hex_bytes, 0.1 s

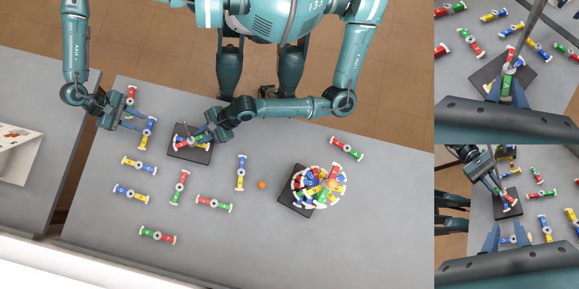R -231 965 269, 72 67 -19, -26 0 -97, 30. L -47 1043 241, -66 71 -26, -37 0 93, 22. Base. Camera 1110, 1 98 20, 100 -1 0

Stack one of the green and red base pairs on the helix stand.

800800800800800800BA8800800800800800800BA8800800800
